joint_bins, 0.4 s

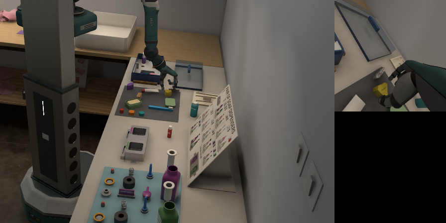R joints 54 72 103 -33 -10, 366 -409 49, -7 -7 -99, 69 -73 0, 31, tips 15 15 124, 15 79 126, 7 43 74. Torso joints 838. Base. Camera -1313 -1328 1026, 76 41 -51, 52 -85 10

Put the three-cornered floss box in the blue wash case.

128 138 120 126 128 51 128 132 128 128 123 128 128 128 128 128 128 128 128
